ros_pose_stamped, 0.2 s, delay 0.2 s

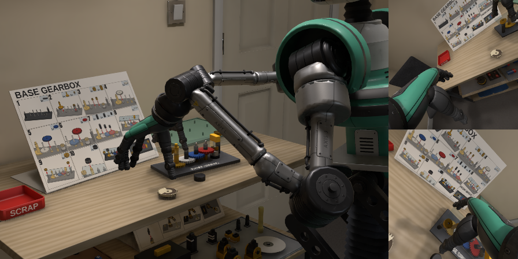R 535 119 106, 0 1 -100, 100 -10 0, 96, tips 15 -12 123, 23 104 125, 6 104 126, -10 40 66, -21 39 60. L 315 456 174, 0 0 -100, -100 0 0, 96, tips 15 12 123, 21 -106 124, 4 -106 125, -13 -107 122, -28 -104 102. Base. Camera -413 1284 580, 57 -77 -28, -80 -59 0
right_pose: {position: {x: 0.5348, y: 0.1187, z: 0.1058}, orientation: {x: -0.742, y: -0.671, z: -0.003, w: 0.003}}
right_gripper: {position: 0.0960}
right_thumb: {thumb_x: 0.0148, thumb_y: -0.0122, thumb_z: 0.1230}
right_index: {index_x: 0.0234, index_y: 0.1044, index_z: 0.1248}
right_middle: {middle_x: 0.0060, middle_y: 0.1044, middle_z: 0.1257}
right_ring: {ring_x: -0.0098, ring_y: 0.0400, ring_z: 0.0658}
right_little: {little_x: -0.0214, little_y: 0.0393, little_z: 0.0597}
left_pose: {position: {x: 0.3150, y: 0.4560, z: 0.1739}, orientation: {x: 0.707, y: -0.707, z: 0.000, w: 0.000}}
left_gripper: {position: 0.0960}
left_thumb: {thumb_x: 0.0150, thumb_y: 0.0120, thumb_z: 0.1231}
left_index: {index_x: 0.0211, index_y: -0.1057, index_z: 0.1242}
left_middle: {middle_x: 0.0040, middle_y: -0.1062, middle_z: 0.1253}
left_ring: {ring_x: -0.0126, ring_y: -0.1069, ring_z: 0.1215}
left_little: {little_x: -0.0282, little_y: -0.1044, little_z: 0.1022}
base: {forward: 0.0000, left: 0.0000, turn_left: 0.000}

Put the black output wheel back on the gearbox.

right_pose: {position: {x: 0.5286, y: 0.1164, z: 0.1165}, orientation: {x: -0.709, y: -0.705, z: -0.003, w: 0.003}}
right_gripper: {position: 0.0797}
right_thumb: {thumb_x: 0.0148, thumb_y: 0.0008, thumb_z: 0.1248}
right_index: {index_x: 0.0237, index_y: 0.0921, index_z: 0.1256}
right_middle: {middle_x: 0.0060, middle_y: 0.0919, middle_z: 0.1257}
right_ring: {ring_x: -0.0099, ring_y: 0.0399, ring_z: 0.0658}
right_little: {little_x: -0.0213, little_y: 0.0395, little_z: 0.0595}
left_pose: {position: {x: 0.3150, y: 0.4561, z: 0.1738}, orientation: {x: 0.707, y: -0.707, z: 0.000, w: 0.000}}
